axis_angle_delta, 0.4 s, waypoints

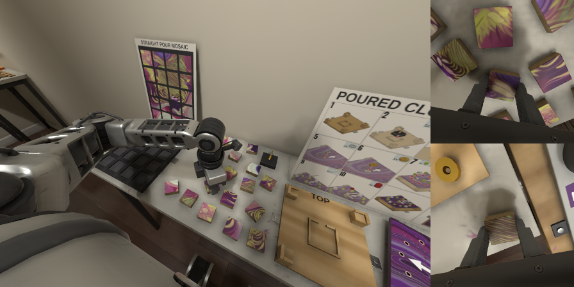R 230 -660 18, 0 0 -100, -24 -97 0, 41. L 329 147 18, 0 0 -100, -72 -70 0, 41. Base. Head 25 44. Camera 114 35 433, 65 30 -69, 42 -91 0

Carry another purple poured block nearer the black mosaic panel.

right position: 0.8 2.3 3.8; rotation: 0.00 0.00 1.00 1.0; gripper: 3.1
left position: 0.3 0.6 3.0; rotation: -0.01 0.08 1.00 1.0; gripper: 0.1
base: 0.0 0.0 0.0
head: -0.1 0.0
